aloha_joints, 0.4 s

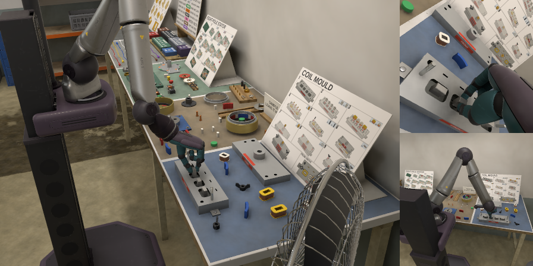R joints 46 42 -23 118 -76 -44 25, 329 -351 54, 4 -17 -98, 100 -4 4, 0, tips 15 36 124, 16 56 126, 6 45 63, -10 43 56, -22 41 51. Torso joints 693. Base. Camera 46 -1335 706, 26 85 -46, 95 -32 -4
[0.796, 0.736, -0.407, 2.058, -1.333, -0.770, 0.436, 0.00, 0.015, 0.036, 0.124, 0.016, 0.056, 0.126, 0.006, 0.045, 0.063, -0.010, 0.043, 0.056, -0.022, 0.041, 0.051, 0.693, 0.000, 0.000, 0.000]

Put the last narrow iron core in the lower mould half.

[0.793, 0.744, -0.403, 2.062, -1.304, -0.761, 0.427, 0.00, 0.018, 0.054, 0.118, 0.019, 0.039, 0.119, 0.006, 0.045, 0.063, -0.010, 0.042, 0.056, -0.021, 0.041, 0.051, 0.693, 0.000, 0.000, 0.000]
